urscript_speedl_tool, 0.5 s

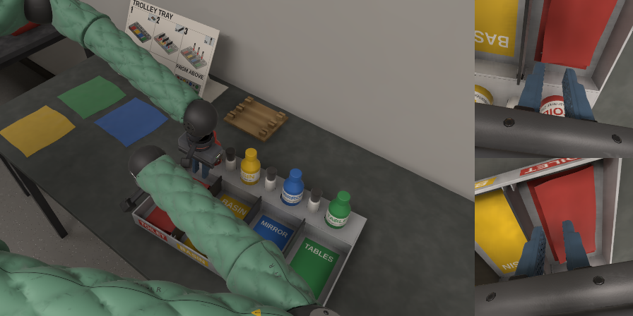R -180 813 561, 3 98 19, -84 -8 54, 22. L -103 815 678, -7 100 4, -84 -8 54, 23. Base. Camera 922, 0 75 67, 100 0 0

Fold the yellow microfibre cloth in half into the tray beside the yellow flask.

speedl(in_tool([-0.010, 0.014, -0.060, 0.13, -0.01, -0.03]), a=5) # right
rq_move(205) # right
speedl(in_tool([0.002, 0.013, -0.060, 0.13, -0.01, 0.00]), a=5) # left
rq_move(203) # left
set_base([0.000, 0.000, -0.002])
